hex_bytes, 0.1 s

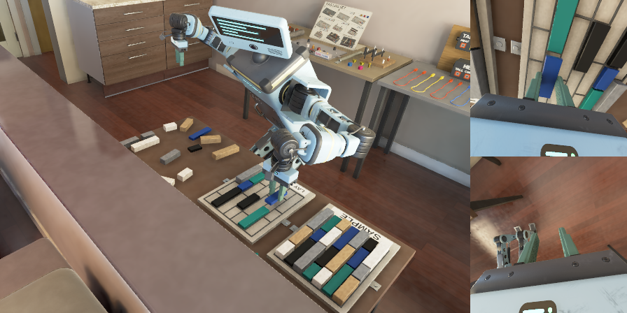R -254 676 1801, 0 100 -1, -48 1 88, 41. L 185 784 899, 0 100 0, -71 0 71, 27. Base. Camera 842, 3 58 82, 100 -6 0

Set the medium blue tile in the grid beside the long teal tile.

800800800800800800A157FD800813800800800D2F800800800
